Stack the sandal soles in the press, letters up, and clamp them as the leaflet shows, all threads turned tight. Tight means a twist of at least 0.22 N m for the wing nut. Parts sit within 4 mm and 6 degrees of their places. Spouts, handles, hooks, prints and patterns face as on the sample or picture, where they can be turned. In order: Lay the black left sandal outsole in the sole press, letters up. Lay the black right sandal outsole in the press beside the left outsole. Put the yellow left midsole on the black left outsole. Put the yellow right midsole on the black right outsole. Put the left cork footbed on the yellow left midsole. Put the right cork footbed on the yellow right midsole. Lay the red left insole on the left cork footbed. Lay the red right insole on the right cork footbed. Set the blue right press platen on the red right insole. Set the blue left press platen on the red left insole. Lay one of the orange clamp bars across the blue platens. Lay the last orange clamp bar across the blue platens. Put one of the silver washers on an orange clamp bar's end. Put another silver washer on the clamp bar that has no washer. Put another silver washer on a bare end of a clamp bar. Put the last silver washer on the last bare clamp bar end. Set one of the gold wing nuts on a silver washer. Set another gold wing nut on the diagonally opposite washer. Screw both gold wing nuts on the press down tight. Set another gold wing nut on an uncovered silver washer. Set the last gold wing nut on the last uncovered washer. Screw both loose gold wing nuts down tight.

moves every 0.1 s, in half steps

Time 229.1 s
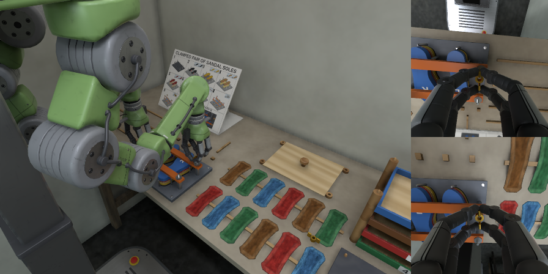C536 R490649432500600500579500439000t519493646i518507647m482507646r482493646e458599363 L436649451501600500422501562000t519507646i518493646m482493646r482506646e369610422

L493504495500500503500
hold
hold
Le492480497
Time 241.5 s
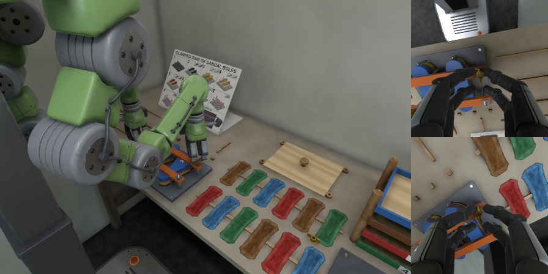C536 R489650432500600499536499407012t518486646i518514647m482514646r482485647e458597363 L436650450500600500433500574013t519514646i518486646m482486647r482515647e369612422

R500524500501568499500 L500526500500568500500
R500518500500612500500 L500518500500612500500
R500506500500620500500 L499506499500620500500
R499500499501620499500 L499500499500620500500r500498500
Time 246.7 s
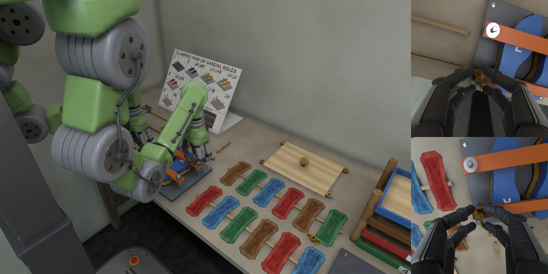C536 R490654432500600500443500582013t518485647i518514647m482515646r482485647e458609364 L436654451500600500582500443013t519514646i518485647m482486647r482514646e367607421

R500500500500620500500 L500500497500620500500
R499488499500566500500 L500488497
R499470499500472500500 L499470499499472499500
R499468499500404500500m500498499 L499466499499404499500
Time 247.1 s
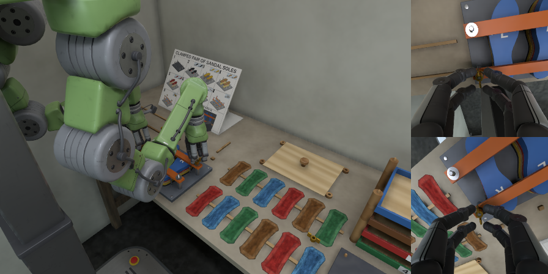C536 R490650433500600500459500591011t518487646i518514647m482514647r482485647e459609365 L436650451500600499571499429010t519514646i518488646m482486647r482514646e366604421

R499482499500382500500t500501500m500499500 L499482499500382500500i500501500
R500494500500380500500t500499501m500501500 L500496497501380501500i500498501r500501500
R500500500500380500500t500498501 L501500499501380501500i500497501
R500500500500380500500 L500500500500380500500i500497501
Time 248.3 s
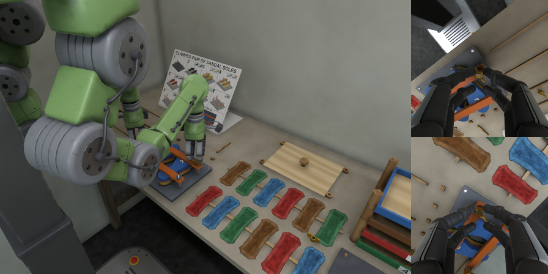C536 R489649433500600500497500400013t518486647i518514647m482514646r482485647e458595363 L436649451501600500468500595013t519514646i518486647m482486647r482514646e370614423

R500508500500382500500 L499508499499380501500
R499510499500408500500 L500510500499406501500
R499504499500454500500 L500506500500456500500
hold
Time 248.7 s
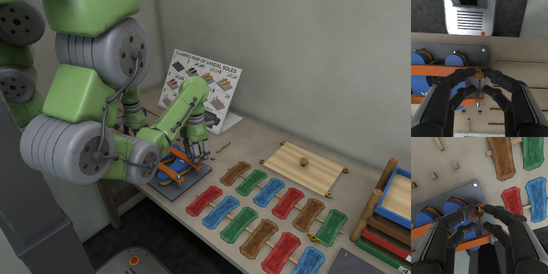C536 R489650433500600499549499413013t518486647i518514647m482514646r482485647e458593363 L436650451500600500424500565013t519514646i518486647m482486647r482514646e370616423

L499498499500500500500
hold
L499500499
R500506500500528500500 L499508499500526500500
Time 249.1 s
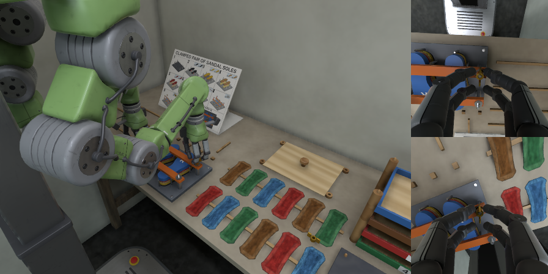C536 R489650433500600500546500411013t518486647i518514647m482514646r482485647e458593363 L436650451500600500425500567013t519514646i518486647m482486647r482514646e370616423

R500520500500574500500 L499520499500574500500
R501522499501608499500 L499522499500608500500
R500512497501618499500 L501510499501618499500
R499502499500620500500 L500502500501620499500r500499500
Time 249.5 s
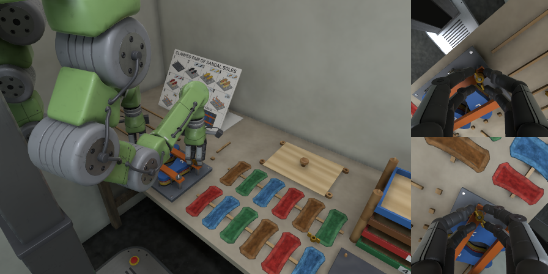C536 R490654432500600500471500404014t518484647i518514647m482516647r482485647e458598363 L436654451500600500494500600015t519514646i518483647m482486647r482516647e369615422

R499500499500620500500t500501499 L499500499500620500500i500502499
R499500499500620500500m500498500 L499500499500620500500i500503499r500498500
R499500501500620500500t500502499 L499500501500620500500i500504499
R499500501500620500500 L499500501500620500500
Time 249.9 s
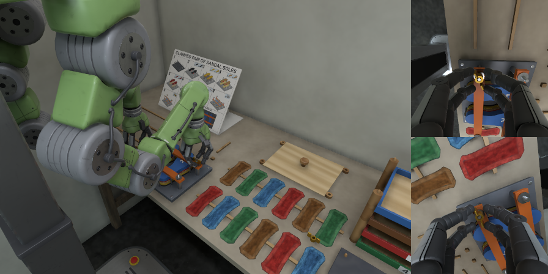C536 R490654433500600500407500463014t518484647i518514647m482516647r482485647e458602363 L436654450500600500574501567016t519514646i518483647m482486647r482515647e368613422

R499500499500620500500t500503499m500497499 L499500501501618499500i500505498r500498500
R499500499500620500500 L500498500500620497500
R500500500500620500500m500497499 L500498500500620500500i500506498
R500500500500620500500t500504499m500497499 L500500500500620500500
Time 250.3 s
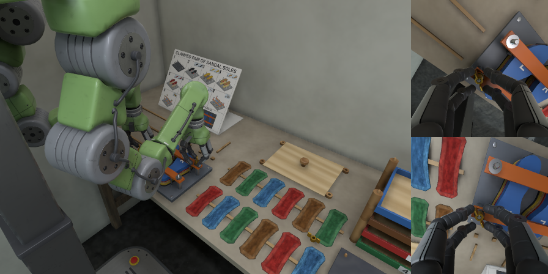C536 R490654433500600500413500550014t518484647i518514647m482515647r482485647e458606364 L436654451500600500599500484014t519514646i518484647m482486647r482515647e367610422

R499500499500620500500e501508501 L499500499500620500500i500506498r500498499
R499500499500620500500m500497499 L500498497500620497500
R500500500500620500500m500497499 L501498499500620497500
R500488500500566500500 L499490499500566500500r500499500
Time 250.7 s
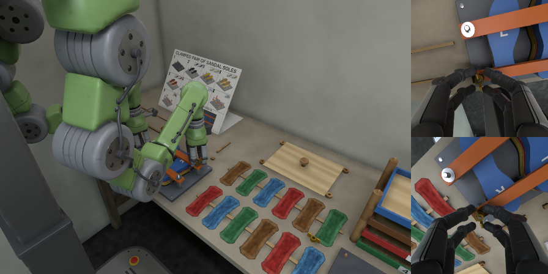C536 R490654433500600500480500598013t518486647i518514647m482514647r482485647e458608364 L436654451500600500553500415013t519514646i518486646m482486647r482514647e366607421

R500470500500470500500m500497499 L499470499500470500500
R499468499500404500500 L499468499500404500500
R499482499500382500500t500501500m500501500 L499482499500382500500i500502500r500501500
R499494499500380500500t500498501 L499496499500380500500i500498501
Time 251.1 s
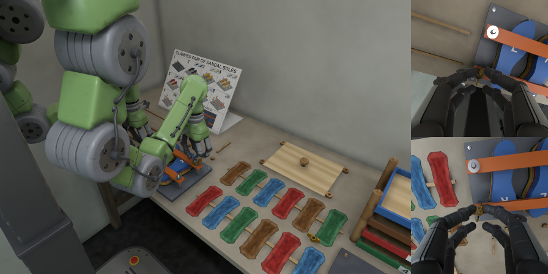C536 R490649433500600500423500564011t518488646i518514647m482513646r482485647e459605365 L436649451501600500594499467009t519514646i518489645m482486647r482514647e367607422

R499498499500380500500 L500500500500380500500i500497501
R499500499500380500500 L500500500499382501500i500497501
R500500500500380500500t500499500 L500500497499382501500
R500500500500380500500e499474496 L500500497500380500500
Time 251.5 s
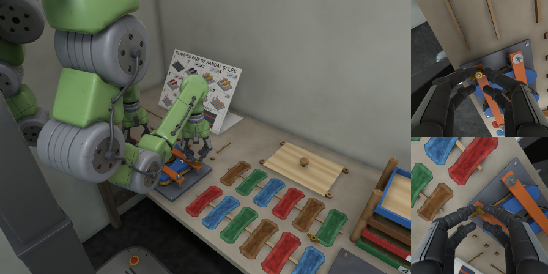C536 R490649433500600500402500480013t518486647i518514647m482514646r482485647e458601364 L436649450500600500585500553012t519514646i518486646m482486647r482514647e368610422

R499500499500382500500 L500498500500380500500
R499498499500382500500 L499498499499380501500
R499498499500380500500 L499500499499380501500
R499500499500380500500 L499500499501382501500
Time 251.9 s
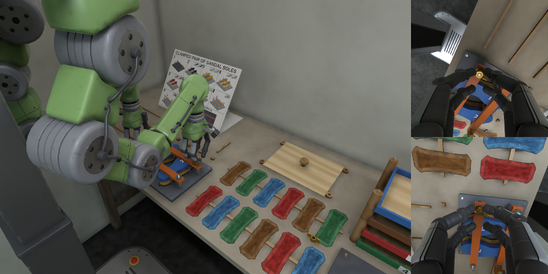C536 R489649433500600500454500411013t518486647i518514647m482514646r482485647e458596363 L436649451500600500512500599012t519514646i518486646m482486647r482515647e369613422

R499500499500380500500 L500500500500382500500
R499502499500380500500 L500504500500380500500
R499508499500382500500 L499510499499380501500
R500516497 L499516499499434501500
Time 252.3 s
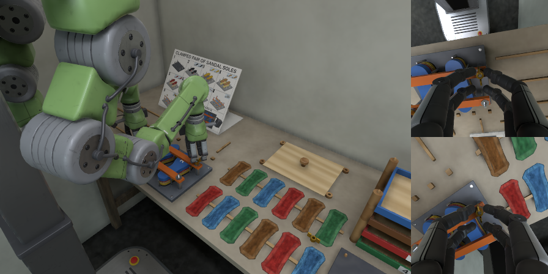C536 R489650432500600499536499407013t518485647i518514647m482514646r482485647e458593363 L436650451500600500433500575012t519514646i518486646m482486647r482515647e370615423

R500524500501528499500 L499524499500528500500
R500522500501596499500 L499524499500596500500
R499512499500618500500 L499512499500618500500
R499502499500620500500m500499500 L499502499501620499500
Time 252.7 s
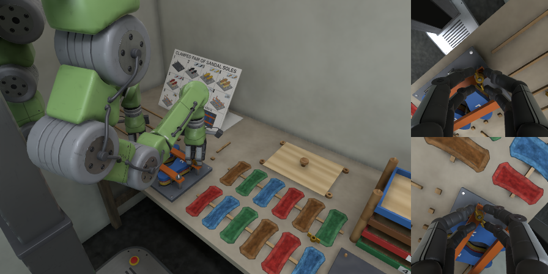C536 R490654432500600499471499404014t518484647i518514647m482516647r482485647e458597363 L436654450500600500494500600014t519514646i518484647m482486647r482516647e369615422

R499500499500620500500 L499500499501620499500
R499500499500620500500 L500500500500620500500r500498499
R500500500500620500500t500502499m500498500 L500500500500620500500
R500500500500620500500t500503499 L500500500500620500500i500503499
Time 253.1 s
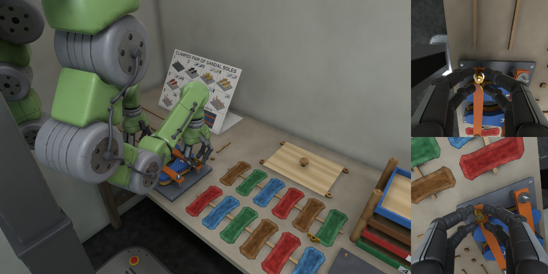C536 R490654433500600500407500463014t518484647i518514647m482516647r482485647e458601363 L436654450500600500574500567015t519514646i518483647m482486647r482515646e368614422

R499500499500620500500m500497500 L500500500500620500500i500504499r500498500
R499500499500620500500 L499498501499620499500
R499500499500620500500t500503499m500497499 L499498499499620499500i500505499r500499500
R499500499500620500500t500503499 L500500500501618499500
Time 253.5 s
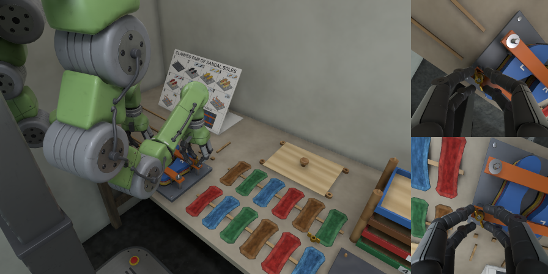C536 R490654432500600500413500550014t518485647i518514647m482515647r482485647e458605363 L436654450500600500599500484015t519514646i518484647m482486647r482515647e368611422

R500500500500620500500t500503499 L500500500501620499500i500505498
R500500500500604500500t500503499 L500500500501606499500i500505498
R499500499500578500500 L499500499500578500500i500505498
R499500499500548500500 L499498499500548500500
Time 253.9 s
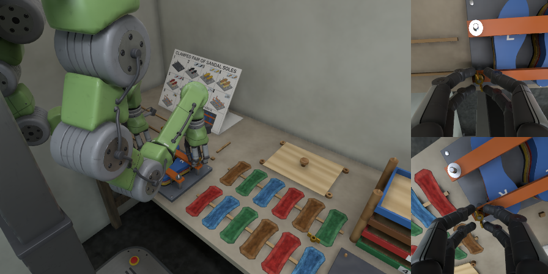C536 R490654432500600500464500593013t518486646i518514647m482514647r482485647e458608364 L436654451500600500566500425013t519514646i518485646m482486647r482515647e367609422

R499500499500520500500m500498499 Li500505499
R500498500
R500498500500500500500
Rt500502500 L500500497
